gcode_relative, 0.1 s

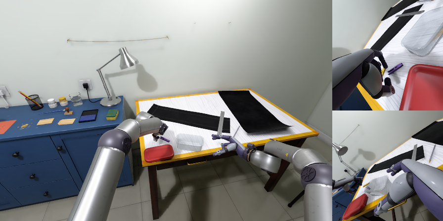R 696 -134 851, 4 94 -34, 100 -5 0, 106, tips 16 -12 136, 28 115 137, 6 116 138, -11 30 88. L 765 182 796, 7 5 -100, -94 33 -5, 9, tips 17 -30 113, 25 -74 113, 5 -36 98, -11 -31 88. Camera 58 16 1464, 82 15 -55, 18 -98 0

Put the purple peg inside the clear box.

T2 G91 G1 X5.8 Y4.7 Z2.6 A2.6 B0.0 C0.5 S11.0
